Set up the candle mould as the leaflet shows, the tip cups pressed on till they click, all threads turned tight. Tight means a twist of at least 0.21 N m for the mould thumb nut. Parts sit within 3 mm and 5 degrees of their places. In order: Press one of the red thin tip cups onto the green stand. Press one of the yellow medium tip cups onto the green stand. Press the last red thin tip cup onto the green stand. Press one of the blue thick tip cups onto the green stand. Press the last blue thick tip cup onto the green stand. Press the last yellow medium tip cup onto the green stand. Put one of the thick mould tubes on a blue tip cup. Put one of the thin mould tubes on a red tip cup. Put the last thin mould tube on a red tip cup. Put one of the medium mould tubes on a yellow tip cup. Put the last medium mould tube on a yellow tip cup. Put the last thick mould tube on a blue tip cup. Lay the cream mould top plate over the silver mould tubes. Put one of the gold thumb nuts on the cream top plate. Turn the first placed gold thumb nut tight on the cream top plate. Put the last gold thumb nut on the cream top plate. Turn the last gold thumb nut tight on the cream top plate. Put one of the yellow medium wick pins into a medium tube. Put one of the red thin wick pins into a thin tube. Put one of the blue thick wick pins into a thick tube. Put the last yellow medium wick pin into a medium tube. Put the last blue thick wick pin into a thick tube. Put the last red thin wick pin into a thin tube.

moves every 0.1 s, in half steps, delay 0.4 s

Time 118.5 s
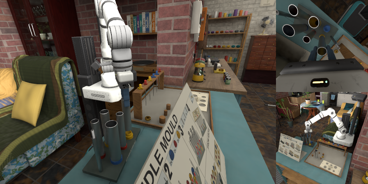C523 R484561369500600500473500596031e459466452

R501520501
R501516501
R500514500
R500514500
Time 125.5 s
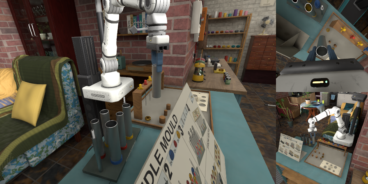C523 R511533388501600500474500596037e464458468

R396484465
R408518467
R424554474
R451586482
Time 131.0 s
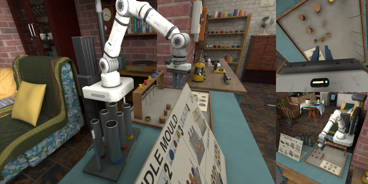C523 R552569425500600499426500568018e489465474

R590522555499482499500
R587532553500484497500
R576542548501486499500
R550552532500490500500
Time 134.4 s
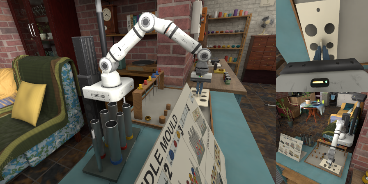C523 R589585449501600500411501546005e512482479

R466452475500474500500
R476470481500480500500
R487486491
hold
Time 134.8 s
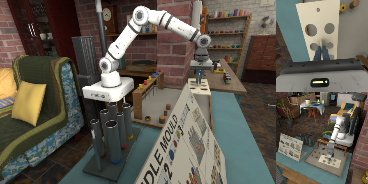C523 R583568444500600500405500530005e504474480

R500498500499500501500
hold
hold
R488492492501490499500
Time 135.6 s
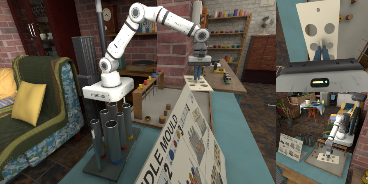C523 R579564441500600500402500519005e501471479

R452482461500462500500
R452484464499462501500
R452484464499462501500
R450484463499462499500
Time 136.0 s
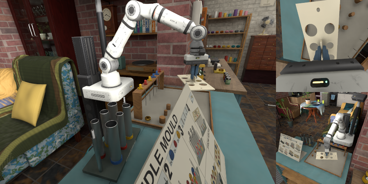C523 R571560434500600501400500495005e495468477

R450484463500462500500
R452482461500462500500
R453484462500462500500
R452484464500462500500
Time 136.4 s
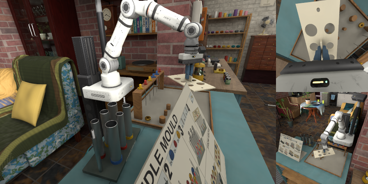C523 R561557427500600500405500468005e489464476

R452484464499462501500
R452484464499462501500
R453484462500462500500
R450484463500462500500
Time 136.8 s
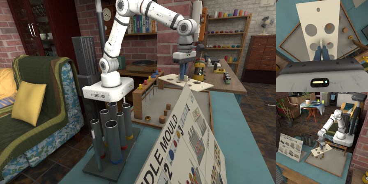C523 R551554419501600501418501443005e483462474

R450484463500462500500
R452484464499462501500
R453484462499460501500
R453484462500460500500
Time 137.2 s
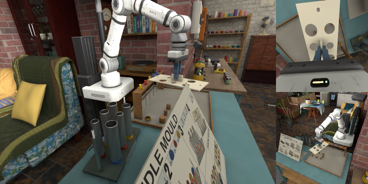C523 R541551411500600500437501422005e478461472

R450482463500462500500
R452482464500462500500
R452484464499462499500
R453486462499462499500
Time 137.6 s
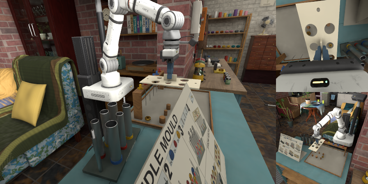C523 R531548403500600500462500408005e473460471

R450484463499462501500
R452484464499462501500
R453484462500462500500
R453484462500462500500
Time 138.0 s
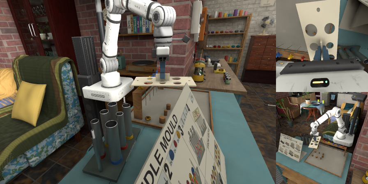C523 R521545395501600500489500401005e469459469

R450484463499462501500
R452484464499462501500
R452484464500462500500
R453484462500462500500
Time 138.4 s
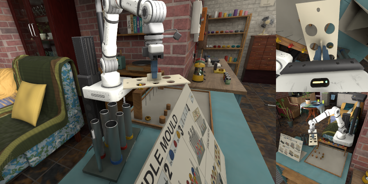C523 R511541387501600500517500401005e466459466

R452484464500462500500
R452484464500462500500
R450484463500462500500
R452486461499460501500
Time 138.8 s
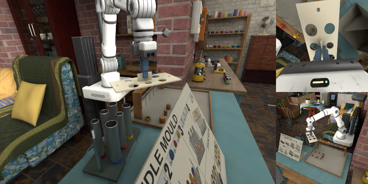C523 R500538379500600500544500410005e463460463

R453486462497460500500
R453490465500462500500
R452496464500462500500
R452508461500462500500
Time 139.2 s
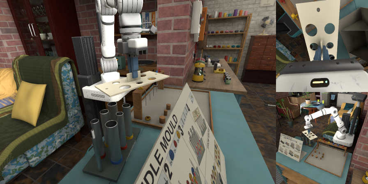C523 R490535371500600500567500426005e460462458

R453520462500462500500
R455548467499464501500
R460572469497468500500
R474578479500480500500
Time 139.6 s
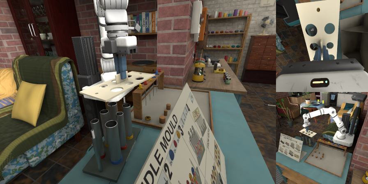C523 R480535364500600500585500448005e457465453

R487566491500490500500
R497536497
R499510501
hold
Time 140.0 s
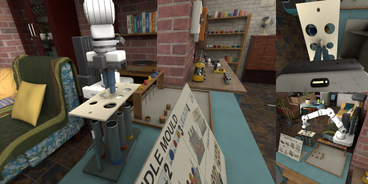C523 R472548357500600500595500468005e455469447

hold
R500500500
R501504501
R503508500499500499500
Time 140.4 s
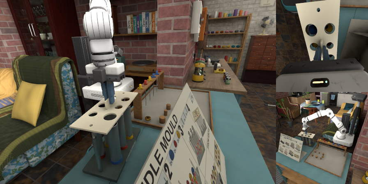C523 R472553357500600500595500469005e455470446

R503510500
R500508500
R499508501
R500510500
R500510500
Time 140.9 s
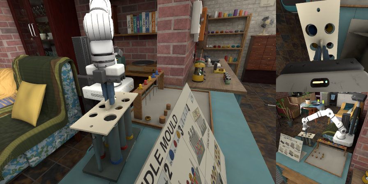C523 R472554357501600499595499469005e455470446

R500510500
R500508500
R500508500
R500510500
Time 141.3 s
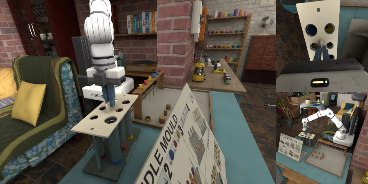C523 R472556357501600499595499469005e455470445

R499510501
R499510501
R500510500
R500510500
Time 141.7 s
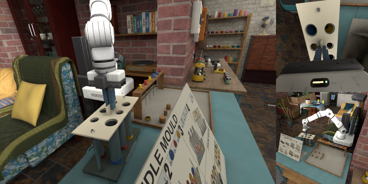C523 R472559357501600499595499469005e455471444

R500508500
R500508500
R500508500
R500508500
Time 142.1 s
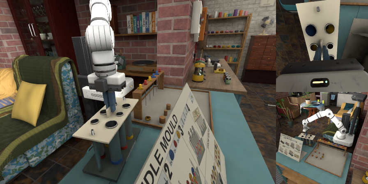C523 R472561357501600499595499469005e455471444

hold
hold
R500504500
R500500500500500500513
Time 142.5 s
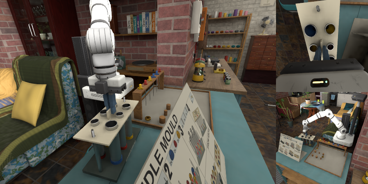C523 R472562357501600499595499469005e455471443

hold
hold
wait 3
R500496500
R500476500
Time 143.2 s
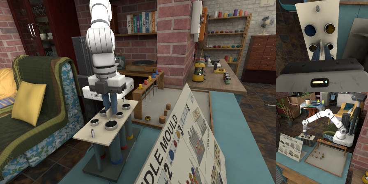C523 R472562357501600499595499469018e455471444

R506456505500502500521
R530458527500512500500
R557476550500524500500
R574496565501532501500
R578508569501534501500
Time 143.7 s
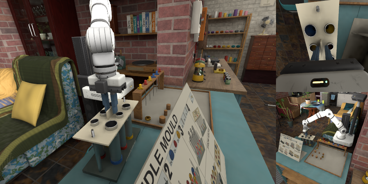C523 R472559357501600499595499469018e455470445

R581514569500534500500
R582516570500536500500
R581516571501536499500
R580516570501534499500
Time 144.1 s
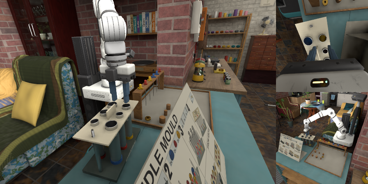C523 R484555368500600499588500453039e460465453

R580516570501534499500
R580516570501536499500
R580514570501536499500
R581514569500534500500
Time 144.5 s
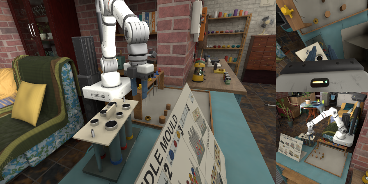C523 R501559382500600499573500432039e466462461

R581516571500534500500
R581516571501536499500
R581518569501536499500
R577524567501534499500
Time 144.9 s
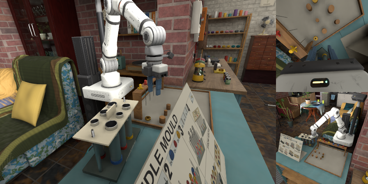C523 R518562397500600499554499416039e472461467

R572540563501532499500
R565556557501528499500
R552576544501522499500
R538586529501516499500
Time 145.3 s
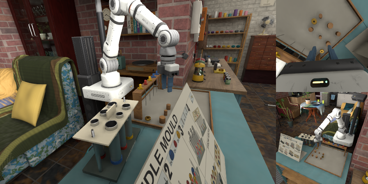C523 R535566412500600499531499405039e479462471

R522580517
R509562508500504500500
R500534503
R499512501
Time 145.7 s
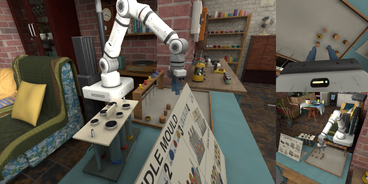C523 R547579423500600500512500401039e489467470

hold
hold
R500516500
R500534500
